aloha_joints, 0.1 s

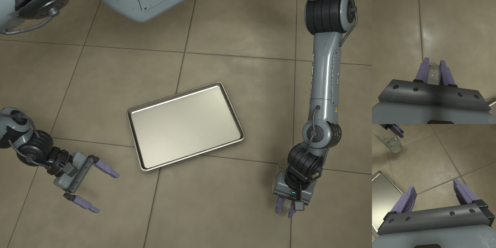R joints -38 77 -60 108 42 4 -141, 139 -370 260, 62 34 -71, 52 -85 5, 94. L joints 25 13 -64 55 -26 -26 -151, 437 25 110, 22 -34 -91, -83 -55 0, 26. Torso joints 57. Base. Camera 538 -275 1139, -43 20 -88, 56 82 -9
[0.433, 0.229, -1.119, 0.956, -0.457, -0.453, -2.642, 0.28, -0.665, 1.342, -1.039, 1.877, 0.738, 0.072, -2.459, 1.00, 0.057, 0.000, 0.000, 0.000]

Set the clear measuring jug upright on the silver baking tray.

[0.435, 0.275, -1.102, 1.075, -0.513, -0.525, -2.589, 0.00, -0.664, 1.342, -1.038, 1.876, 0.737, 0.071, -2.459, 1.00, 0.057, 0.000, 0.000, 0.000]
